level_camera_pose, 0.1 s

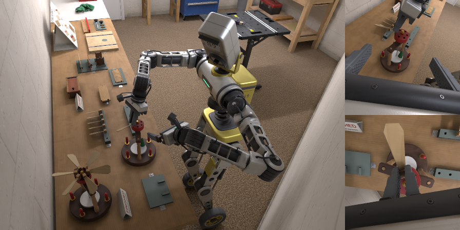R -145 855 894, -22 96 -17, -63 -1 78, 11. L -5 764 763, -56 47 68, 77 0 63, 110. Base. Camera 1101, 3 67 74, 100 -5 0
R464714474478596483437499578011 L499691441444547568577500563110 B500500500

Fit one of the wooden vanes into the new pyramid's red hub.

R464714474478596483437499578026
